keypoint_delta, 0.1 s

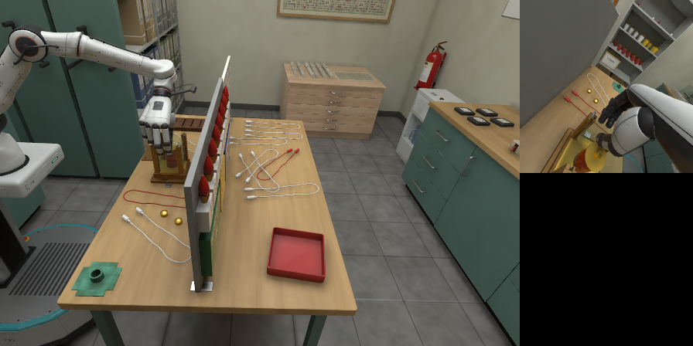R -320 603 997, 3 100 -9, -3 -9 -100, 20, tips 21 46 177, 34 86 178, 9 87 178, -14 58 90, -31 56 82. Base. Camera 753, 3 57 82, 100 -6 0

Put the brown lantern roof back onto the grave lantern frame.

R500500500500500496500500505t500499500i500500500m500500500r500500502l500500503 B500500500
